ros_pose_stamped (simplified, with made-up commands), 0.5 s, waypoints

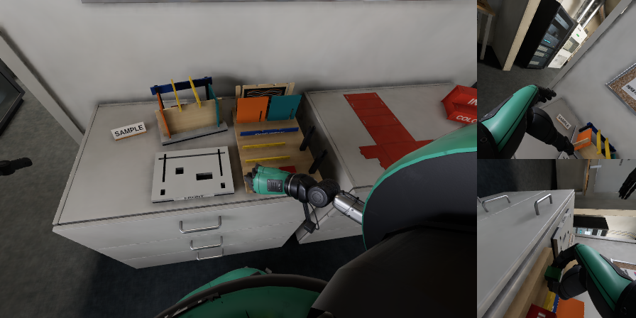R 371 -259 759, 72 -23 -65, 30 95 -1, 19, tips 15 28 124, 23 62 125, 6 62 125, -10 40 60, -21 40 55. L 460 220 1026, 65 -70 -31, -71 -70 10, 96, tips 15 12 123, 21 -106 124, 4 -106 125, -13 -107 122, -28 -104 102. Base. Head -26 50. Camera 108 -34 1318, 51 -29 -81, -44 -90 4
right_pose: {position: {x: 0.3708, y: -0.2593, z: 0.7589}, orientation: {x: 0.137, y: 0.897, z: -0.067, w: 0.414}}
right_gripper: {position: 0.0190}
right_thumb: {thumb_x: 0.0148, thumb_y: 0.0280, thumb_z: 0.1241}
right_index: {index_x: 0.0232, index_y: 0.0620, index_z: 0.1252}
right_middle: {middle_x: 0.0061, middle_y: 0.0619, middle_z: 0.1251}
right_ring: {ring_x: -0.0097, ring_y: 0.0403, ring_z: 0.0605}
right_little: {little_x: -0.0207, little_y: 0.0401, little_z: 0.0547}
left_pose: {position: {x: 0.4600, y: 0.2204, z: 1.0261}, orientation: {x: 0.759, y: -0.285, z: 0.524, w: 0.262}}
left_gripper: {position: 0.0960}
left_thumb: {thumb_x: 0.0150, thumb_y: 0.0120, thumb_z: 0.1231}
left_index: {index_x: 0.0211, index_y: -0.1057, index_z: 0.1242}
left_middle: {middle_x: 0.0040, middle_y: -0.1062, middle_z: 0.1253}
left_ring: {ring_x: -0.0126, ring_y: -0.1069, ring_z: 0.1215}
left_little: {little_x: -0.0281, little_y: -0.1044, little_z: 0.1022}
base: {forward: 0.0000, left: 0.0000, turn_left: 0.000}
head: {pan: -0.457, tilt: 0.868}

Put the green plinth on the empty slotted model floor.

right_pose: {position: {x: 0.3901, y: -0.2288, z: 0.7964}, orientation: {x: 0.132, y: 0.901, z: -0.077, w: 0.405}}
right_gripper: {position: 0.0040}
right_thumb: {thumb_x: 0.0159, thumb_y: 0.0400, thumb_z: 0.1212}
right_index: {index_x: 0.0224, index_y: 0.0551, index_z: 0.1232}
right_middle: {middle_x: 0.0061, middle_y: 0.0549, middle_z: 0.1231}
right_ring: {ring_x: -0.0097, ring_y: 0.0413, ring_z: 0.0575}
right_little: {little_x: -0.0208, little_y: 0.0402, little_z: 0.0521}
left_pose: {position: {x: 0.4601, y: 0.2201, z: 1.0261}, orientation: {x: 0.759, y: -0.285, z: 0.524, w: 0.262}}
base: {forward: 0.0000, left: -0.0001, turn_left: 0.000}
